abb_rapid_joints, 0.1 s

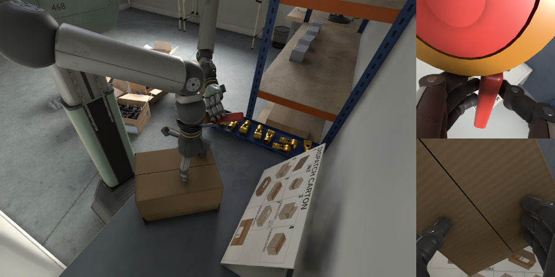R joints 86 1 -113 62 -67 9 42, 576 5 210, -2 2 -100, -37 93 3, 90, tips 0 -54 145, 23 53 146, 0 53 147, -23 54 147. L joints 52 71 -121 107 38 -2 26, 484 269 193, 75 -51 -41, 4 66 -75, 16, tips 0 21 144, 23 -11 147, 0 -13 147, -23 -14 146. Torso joints 926. Base. Camera 883 -298 776, -44 54 -72, 75 66 4
T_ROB_R: MoveAbsJ [85.9,0.6,-113.2,62.1,-66.9,8.6,42.1], vmax, fine, tool0;
T_ROB_R: g_MoveTo 89.6;
T_ROB_R: Set_thumb [0.0,-54.3,145.0];
T_ROB_R: Set_index [23.0,52.9,146.4];
T_ROB_R: Set_middle [0.0,53.0,146.7];
T_ROB_R: Set_ring [-23.0,53.9,146.8];
T_ROB_L: MoveAbsJ [52.0,70.6,-120.9,106.7,38.2,-1.6,25.8], vmax, fine, tool0;
T_ROB_L: g_MoveTo 15.7;
T_ROB_L: Set_thumb [0.0,20.8,143.9];
T_ROB_L: Set_index [23.0,-10.9,146.5];
T_ROB_L: Set_middle [0.0,-12.7,146.5];
T_ROB_L: Set_ring [-23.0,-14.4,145.6];
Set_torso [926.0];
Set_base [0.0,0.0,0.0];

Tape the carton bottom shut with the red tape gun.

T_ROB_R: MoveAbsJ [85.4,0.4,-113.5,61.2,-66.5,9.1,41.3], vmax, fine, tool0;
T_ROB_R: g_MoveTo 88.0;
T_ROB_R: Set_thumb [0.0,-52.5,145.9];
T_ROB_R: Set_index [23.0,53.2,146.0];
T_ROB_R: Set_middle [0.0,53.0,146.5];
T_ROB_R: Set_ring [-23.0,51.2,147.4];
T_ROB_L: MoveAbsJ [51.7,68.6,-122.4,106.7,42.1,7.8,27.6], vmax, fine, tool0;
T_ROB_L: g_MoveTo 1.0;
T_ROB_L: Set_thumb [0.0,-8.7,129.6];
T_ROB_L: Set_index [23.0,7.0,137.7];
T_ROB_L: Set_middle [0.0,4.7,138.6];
T_ROB_L: Set_ring [-23.0,2.3,138.8];
Set_base [-0.1,0.1,0.0];
